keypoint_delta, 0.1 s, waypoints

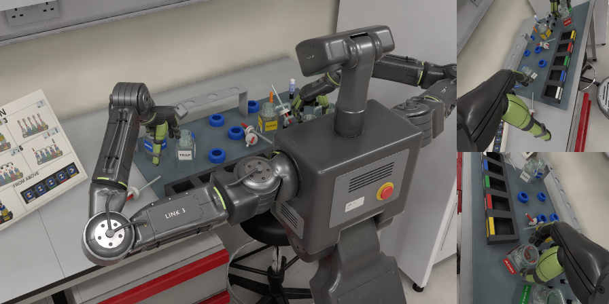R 241 905 1374, 0 100 0, -99 0 15, 54, tips 15 12 125, 24 80 125, 6 81 125, -10 40 66, -22 39 60. L -164 757 1027, 0 100 -1, -29 -1 -96, 96, tips 15 12 123, 24 -105 124, 6 -106 125, -10 -40 66, -21 -39 60. Base. Camera 1038, -1 60 80, 100 2 0

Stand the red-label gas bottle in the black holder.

R500508500491500501507500499t500504500i500495500m500495500r500500500l500500499 L500500500t500500500i499500500r500500500l500500500 B500500500
